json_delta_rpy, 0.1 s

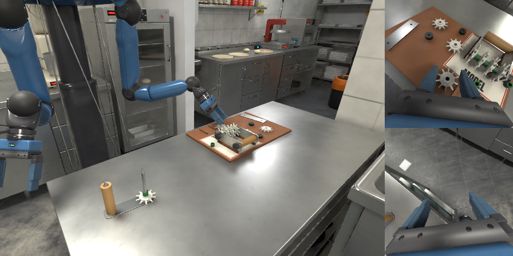R 397 -362 97, 35 -40 -85, -75 -66 0, 94. L 452 454 59, 64 30 -71, 42 -91 0, 52. Base. Camera 1068 -338 509, -65 62 -45, 69 72 1

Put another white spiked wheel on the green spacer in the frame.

{"left": {"position": {"x": 0.2, "y": 0.0, "z": -7.8}}}
